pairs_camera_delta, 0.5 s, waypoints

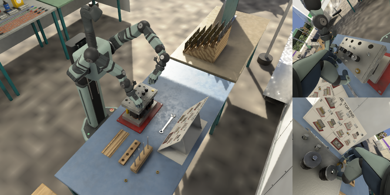R -53 66 1606, 1 68 74, 75 48 -45, 6, tips 14 26 90, 16 51 92, 6 38 52, -8 36 47. L 49 -104 1652, 2 68 74, 71 -52 47, 15, tips 14 -20 91, 14 -58 91, 5 -37 63, -8 -34 55. Base. Camera 1428, -1 -68 -74

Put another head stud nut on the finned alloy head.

R: position x=+0 y=+0 z=+2 rotation rx=-0.1 ry=+0.7 rz=+1.0 grip=+5 thumb thumb_x=+0 thumb_y=-4 thumb_z=+0 index index_x=+0 index_y=+4 index_z=-1 middle middle_x=+0 middle_y=+0 middle_z=+0 ring ring_x=+0 ring_y=+0 ring_z=+0 | L: position x=-1 y=+0 z=-1 grip=-1 thumb thumb_x=-1 thumb_y=+0 thumb_z=-1 index index_x=+0 index_y=+0 index_z=+1 middle middle_x=+0 middle_y=+0 middle_z=+0 ring ring_x=+0 ring_y=+0 ring_z=-1 | base forward=+0 left=+0 turn_left=+0.0
